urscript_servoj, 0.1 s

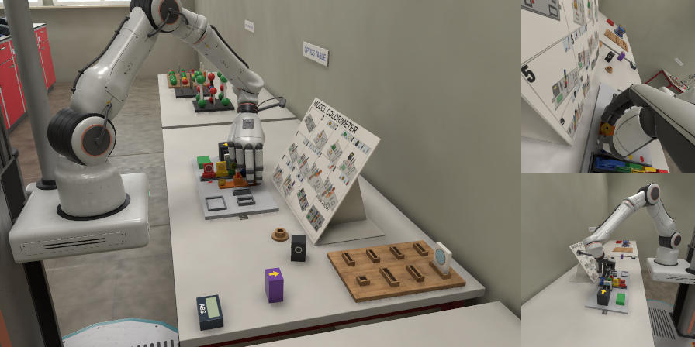R joints -37 37 94 -52 97 122, 510 213 39, 0 -1 -100, -24 -97 1, 33, tips 21 40 177, 34 93 178, 9 94 178, -14 57 88, -31 57 79. Torso joints 471. Base. Camera 245 -1022 592, 21 89 -40, 97 -23 -1
servoj([-0.6488, 0.6440, 1.6462, -0.9114, 1.6846, 2.1344])
rq_move(194)
set_thumb([0.021, 0.040, 0.177])
set_index([0.034, 0.093, 0.178])
set_middle([0.009, 0.094, 0.178])
set_ring([-0.014, 0.057, 0.088])
set_little([-0.031, 0.057, 0.079])
set_torso([0.471])
set_base([0.000, 0.000, 0.0000])

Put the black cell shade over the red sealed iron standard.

servoj([-0.6464, 0.6317, 1.6487, -0.9056, 1.6904, 2.1314])
rq_move(196)
set_middle([0.009, 0.093, 0.178])
set_ring([-0.014, 0.057, 0.091])
set_little([-0.030, 0.055, 0.083])
set_base([0.000, 0.000, -0.0001])
